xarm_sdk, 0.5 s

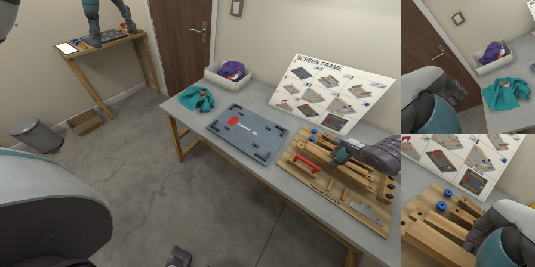R 700 -333 63, 0 0 -100, 95 -30 0, 24, tips 22 36 153, 30 81 154, 6 81 154. L 541 517 445, 0 0 -100, -100 0 0, 119, tips 21 13 152, 30 -130 154, 6 -130 154. Base. Camera 198 35 601, 55 29 -78, 46 -89 0
right.set_servo_cartesian([699.6, -332.7, 63.0, 179.9, 0.1, 72.3])
right.set_gripper_position(175)
right.move_thumb(21.7, 35.9, 152.6)
right.move_index(30.0, 80.6, 153.9)
right.move_middle(5.6, 80.9, 154.4)
left.set_servo_cartesian([541.1, 516.9, 445.4, -180.0, 0.0, -90.0])
left.set_gripper_position(850)
left.move_thumb(21.4, 13.5, 151.9)
left.move_index(29.9, -129.6, 153.6)
left.move_middle(5.7, -130.1, 154.5)
base.move(0.0, 0.0, 0.0)

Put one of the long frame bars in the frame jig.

right.set_servo_cartesian([693.6, -261.9, 114.2, 179.0, 0.1, 72.8])
right.set_gripper_position(69)
right.move_thumb(23.4, 57.3, 145.8)
right.move_index(29.7, 68.0, 150.1)
right.move_middle(5.8, 73.3, 151.9)
left.set_servo_cartesian([540.8, 517.2, 445.5, -179.9, 0.0, -90.0])
base.move(0.0, -0.2, 0.0)
